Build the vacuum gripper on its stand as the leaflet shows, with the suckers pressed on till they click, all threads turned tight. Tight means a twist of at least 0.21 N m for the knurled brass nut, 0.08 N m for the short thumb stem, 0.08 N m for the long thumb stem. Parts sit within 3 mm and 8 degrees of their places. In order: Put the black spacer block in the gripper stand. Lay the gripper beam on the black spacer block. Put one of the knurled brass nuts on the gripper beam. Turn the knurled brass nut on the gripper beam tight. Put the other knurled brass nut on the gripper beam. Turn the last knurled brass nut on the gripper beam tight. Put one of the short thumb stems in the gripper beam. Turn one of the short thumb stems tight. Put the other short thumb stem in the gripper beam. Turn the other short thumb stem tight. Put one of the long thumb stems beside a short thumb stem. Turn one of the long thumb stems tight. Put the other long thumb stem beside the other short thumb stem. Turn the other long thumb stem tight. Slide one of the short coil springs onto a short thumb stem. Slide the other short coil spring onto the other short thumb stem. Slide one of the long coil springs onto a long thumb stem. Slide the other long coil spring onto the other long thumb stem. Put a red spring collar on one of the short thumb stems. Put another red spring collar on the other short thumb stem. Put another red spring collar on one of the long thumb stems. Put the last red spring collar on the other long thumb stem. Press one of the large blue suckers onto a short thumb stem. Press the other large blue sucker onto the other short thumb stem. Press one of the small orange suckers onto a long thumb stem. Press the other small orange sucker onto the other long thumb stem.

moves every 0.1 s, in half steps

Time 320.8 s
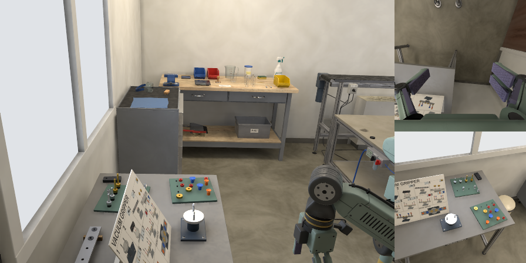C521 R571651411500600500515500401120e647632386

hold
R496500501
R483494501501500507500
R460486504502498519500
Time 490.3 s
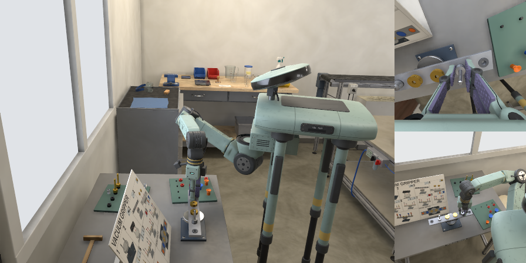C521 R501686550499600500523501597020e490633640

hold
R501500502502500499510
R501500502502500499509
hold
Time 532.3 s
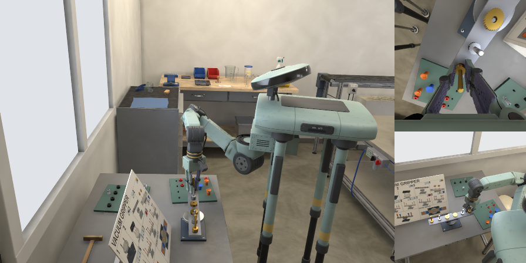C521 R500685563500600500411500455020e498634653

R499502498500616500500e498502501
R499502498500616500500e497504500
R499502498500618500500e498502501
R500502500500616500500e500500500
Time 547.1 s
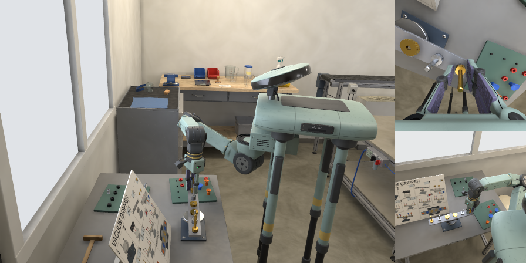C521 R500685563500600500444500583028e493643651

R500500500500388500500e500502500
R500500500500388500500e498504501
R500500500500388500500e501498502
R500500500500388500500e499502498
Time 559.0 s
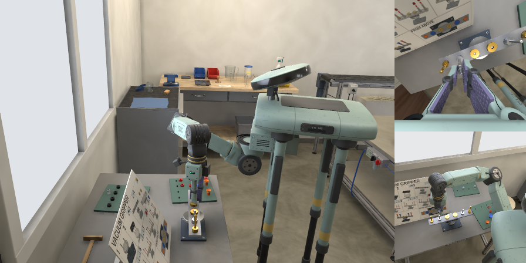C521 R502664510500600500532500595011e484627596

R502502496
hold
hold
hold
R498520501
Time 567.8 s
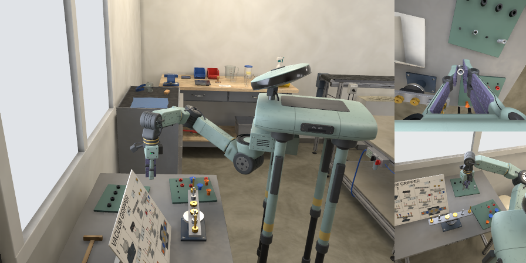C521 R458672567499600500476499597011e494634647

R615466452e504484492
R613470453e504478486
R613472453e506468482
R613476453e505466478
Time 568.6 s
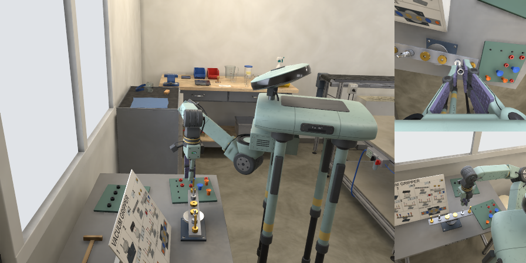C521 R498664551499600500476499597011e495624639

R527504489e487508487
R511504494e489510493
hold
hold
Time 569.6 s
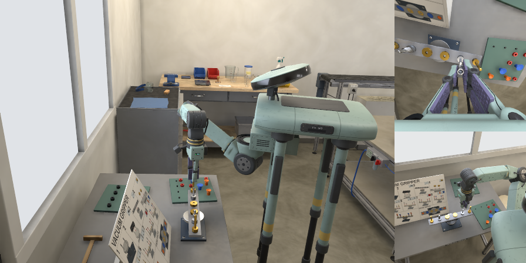C521 R501666550500600500476500597011e493626637

R501542502
R501536502
R501540502
R500546500
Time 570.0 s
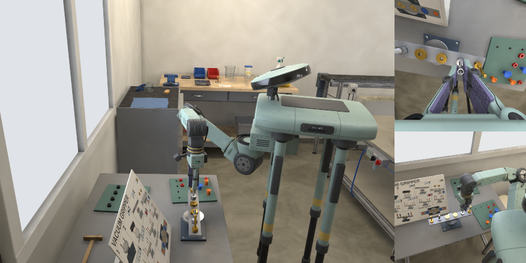C521 R501674550500600500476500597011e492629639

R500544500
R500534500
R500516500
R500506500
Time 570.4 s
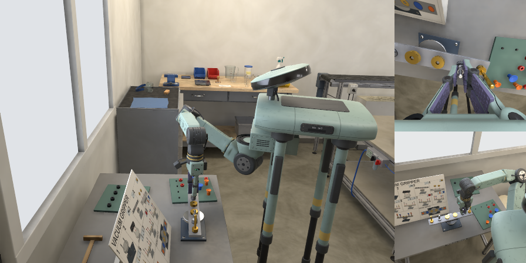C521 R501681550500600500476500597011e491631639

hold
hold
R500500500500500500511
hold
hold
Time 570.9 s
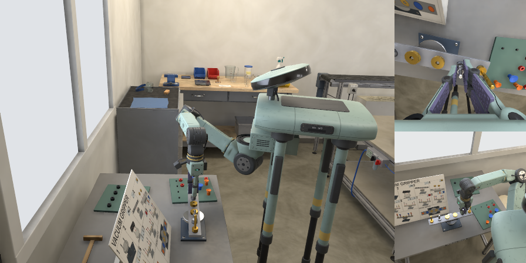C521 R501681550500600500476500597015e491631639

hold
hold
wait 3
R500488500e499500498
R500472500500500500503e500496497
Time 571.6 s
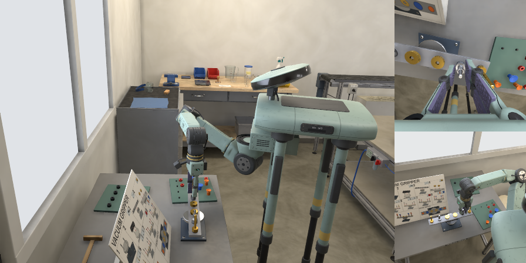C521 R501681550500600500476500597022e491631639

R500452500
R497440500
R485446504
R469460512
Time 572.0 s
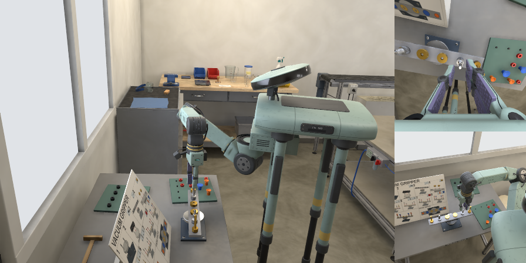C521 R500670550500600500476500597025e492627639

R440482525
R414498533
R396518540e493540526
R383532542e490548526
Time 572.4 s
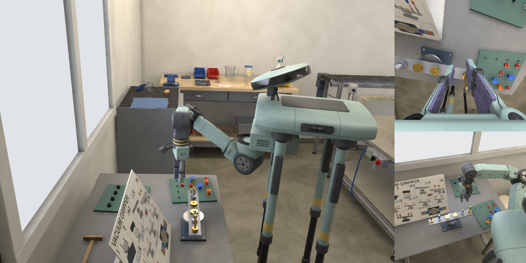C521 R486668555500600500476500597025e492632643

R381542544e492546522
R383548545e492542516
R384552544e497530515
R386554543e502508509
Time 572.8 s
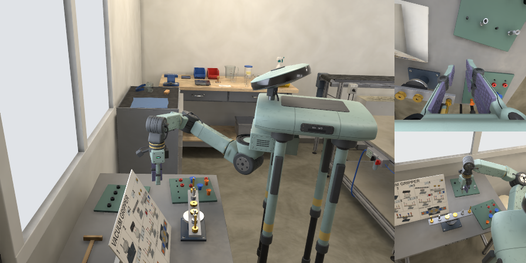C521 R459678566501600500476500597025e491641647

R390556542e497512502
R400554539
R415552532
R435544524
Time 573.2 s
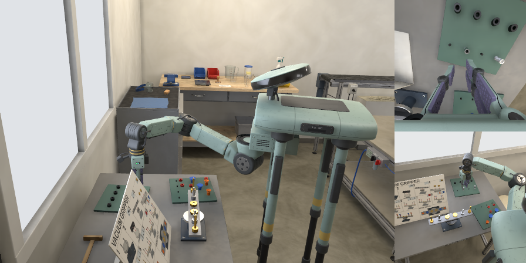C521 R438689574501600500477500597025e489645646

R458532515
R475524507
R490512503
hold
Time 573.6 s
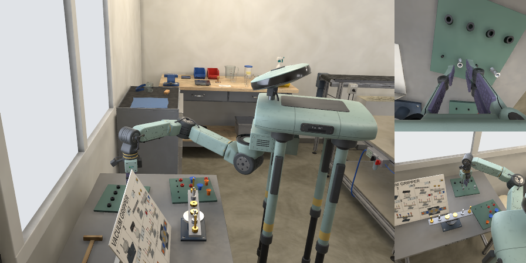C521 R432694576500600500476500597025e488648645

hold
hold
hold
R500514497
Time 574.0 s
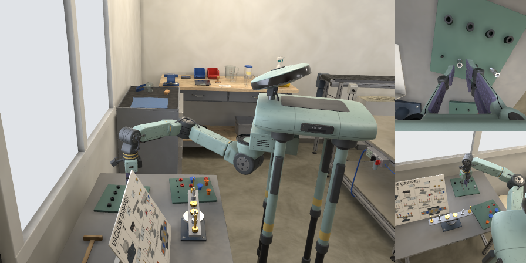C521 R432694576500600500476500597025e488648646

R500528497
R500542497
R500542500
R500536500
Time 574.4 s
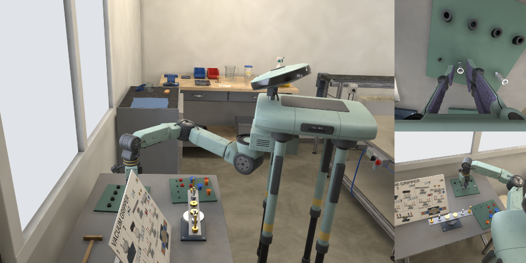C521 R432702575500600500476500597025e487651646

R500524500
hold
hold
hold
R500500500500500500475
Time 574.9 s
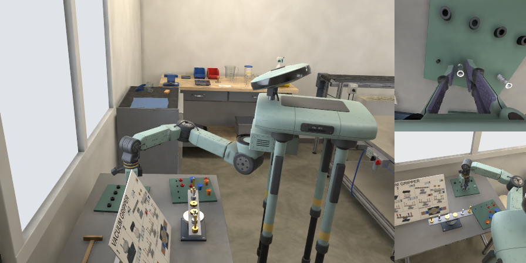C521 R432705575500600500476500597025e487653647

hold
hold
hold
hold
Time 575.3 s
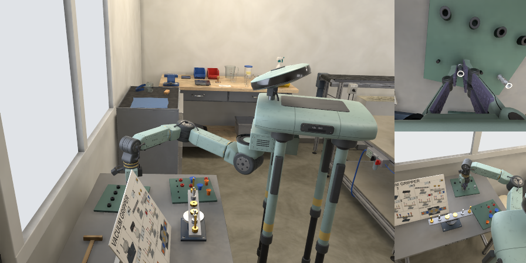C521 R432705575500600500476500597011e487653647

hold
hold
hold
hold
hold
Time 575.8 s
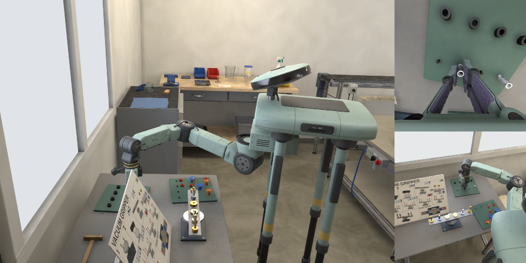C521 R432705575500600500476500597011e487653647

R500488500
R500474500
R505456493
R513442484
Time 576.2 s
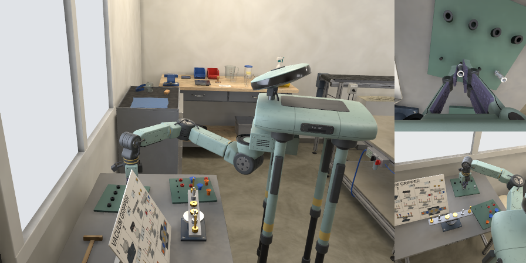C521 R432700575500600500477500597011e487650646

R531432465
R549428446
R565430428
R573432419
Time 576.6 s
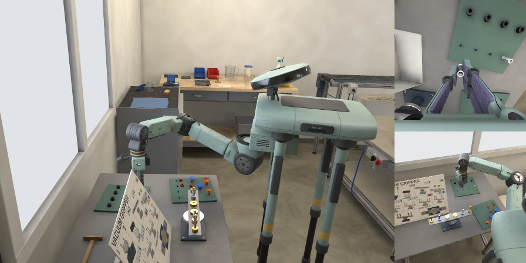C521 R444684563499600500476500597011e487642641

R575438417
R577442413
R580446411
R578450412e491470438
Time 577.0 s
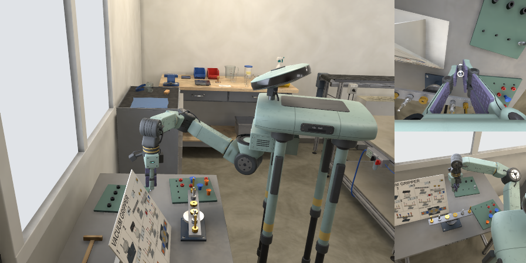C521 R460672545500600500476499597011e486633630

R581452409
R580456411
R583456408
R583458408e498480414
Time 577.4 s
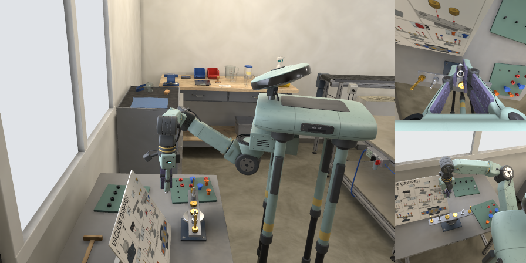C521 R477662526500600501476499597011e486625615

R583464408e493496408
R580470408e501492405
R578476412e513482410
R575482417e511494412
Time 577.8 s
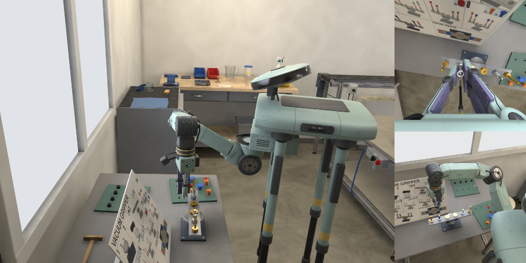C521 R494656507500600501476499597011e486622595

R563496432e503514423
R549508446e503516439
R529516466
R513516484
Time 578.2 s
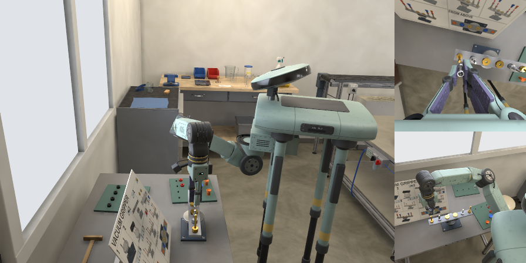C521 R503658497500600500477499597011e488624582

R503512495
hold
hold
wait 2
R500518500
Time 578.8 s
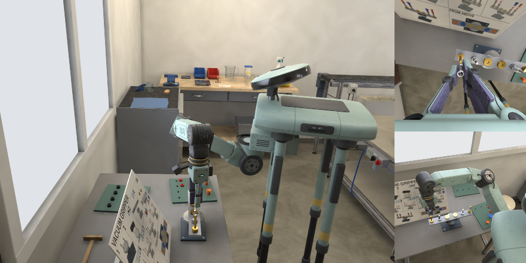C521 R503659497500600500476500597011e487625582

R497534500
R497538500
R497534500
R500536500
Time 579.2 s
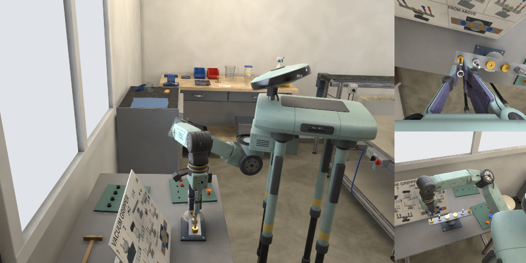C521 R503666497500600500476500597011e486628582

R500540500
R500548500
R500552500
R500544500
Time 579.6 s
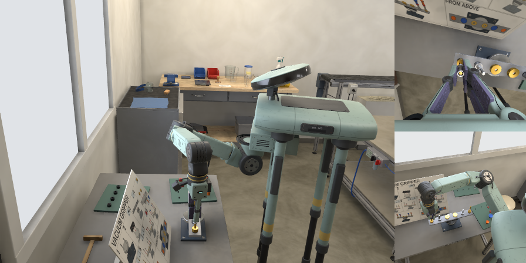C521 R503676497500600500476500597011e483632583

R500530500
R500516500
hold
hold
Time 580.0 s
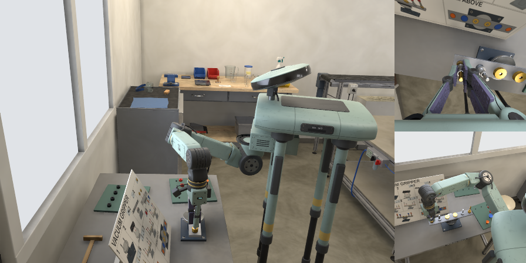C521 R503680497500600500476500597011e483633584

R500500500500500500511
hold
hold
hold
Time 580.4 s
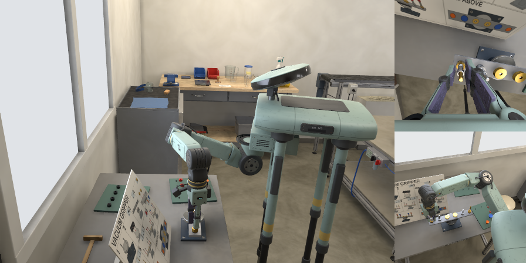C521 R503680497500600500476500597022e483633584

hold
hold
R500488500
R500472500
R500452500e506486495
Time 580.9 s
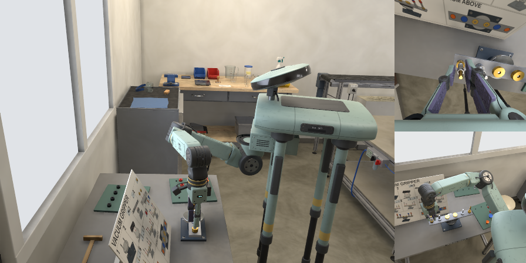C521 R503677497500600500476500597022e483632584

R498440501500500500503
R493442511
R486454524
R467468549
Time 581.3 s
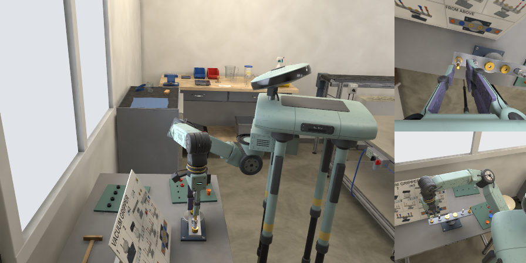C521 R502667498500600500476500597025e485628585

R451480573
R437494594
R430502605
R428510609e491530604
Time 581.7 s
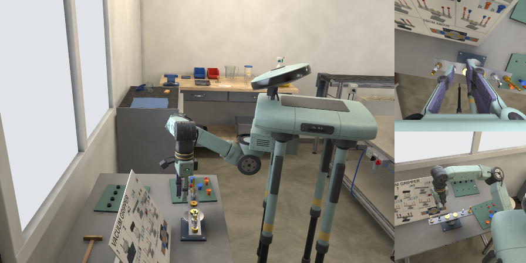C521 R489663517500600500477500597025e482630604

R430514607
R430520607
R430522607e516516600
R427524610e527508601
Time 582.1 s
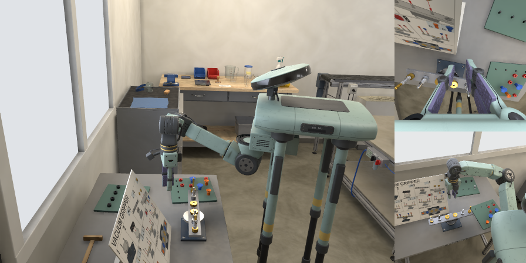C521 R474667540500600499477501597025e483636625

R431526606e528514590
R430530607e532516585
R428532609e540502578
R430532605
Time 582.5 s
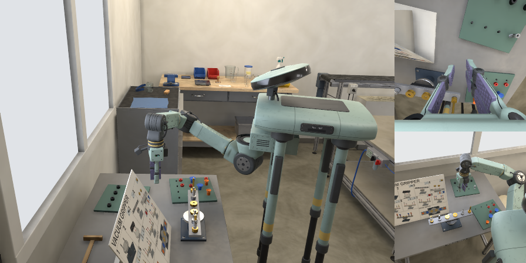C521 R459673562500600499476501597025e490638643

R431536606
R432542603e532514553
R430544605e535502547
R437544597
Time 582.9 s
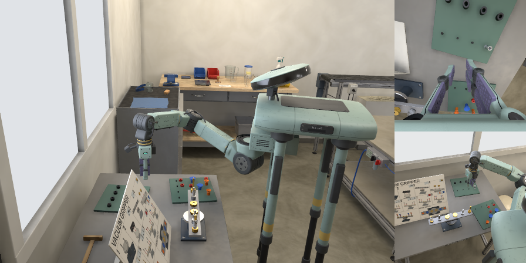C521 R444681584501600500476500597025e497641655

R442546590
R452548571
R462544556
R480534529
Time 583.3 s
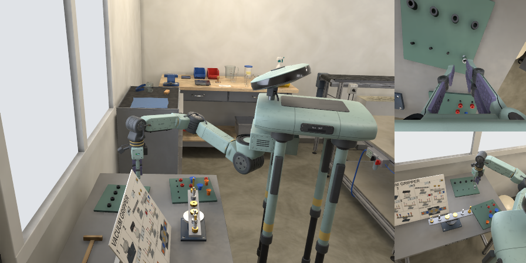C521 R434691600501600500476501597025e499647661

R490526513
R497514502
R500504500
hold
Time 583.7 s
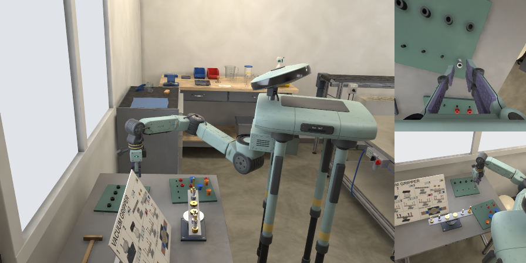C521 R433695602500600500476500597025e499648661

hold
hold
R500512497
R500528497
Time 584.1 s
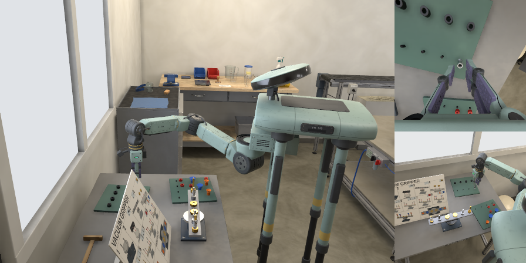C521 R433696601500600500476500597025e499649661

R502540499
R500544500
R500534500
R500524500
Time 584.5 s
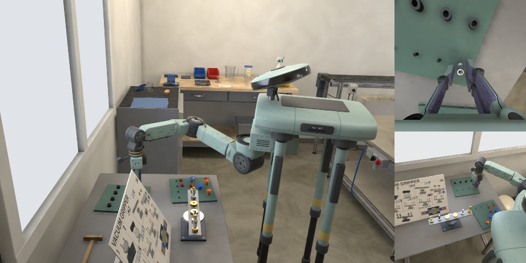C521 R433704601500600500476500597025e499652662

hold
R500504500
hold
R500500500500500500475
hold
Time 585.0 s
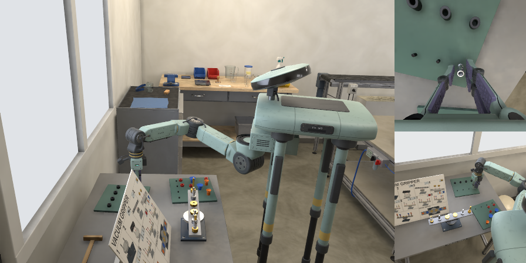C521 R433705601500600500476500597023e499653663

hold
hold
hold
hold
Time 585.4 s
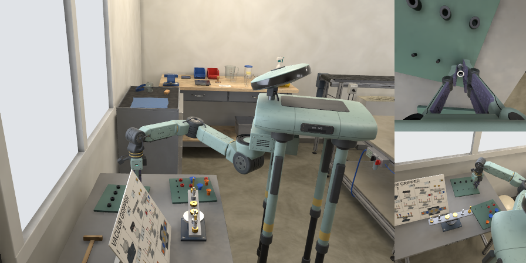C521 R433705601500600500476500597011e499653663

hold
hold
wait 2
R500488500
R502474499
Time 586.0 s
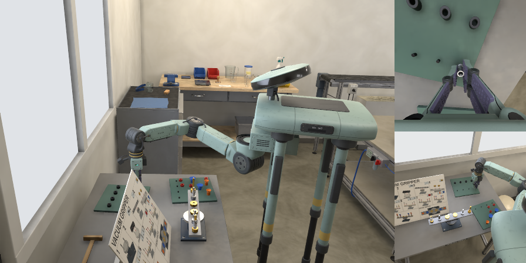C521 R433704601500600500476500597011e499653663

R505454496
R514442492
R537432478
R559426465
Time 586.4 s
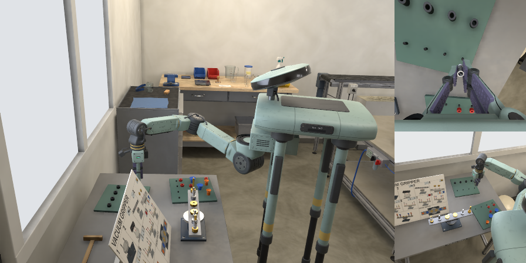C521 R437693599500600500477500597011e500647662

R576426454
R587430451e514464499
R594434445
R599440444
